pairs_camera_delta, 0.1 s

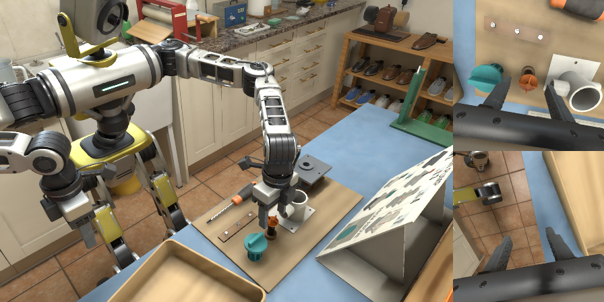R -301 170 672, 1 80 60, 68 43 -59, 59. L 115 162 800, 1 80 60, 73 -42 55, 60. Base. Camera 1494, -1 -80 -60

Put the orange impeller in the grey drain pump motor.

R: position x=+0 y=+0 z=+0 | L: position x=+0 y=+7 z=+5 rotation rx=+0.0 ry=+0.0 rz=+0.0 | base forward=+0 left=+0 turn_left=+0.0
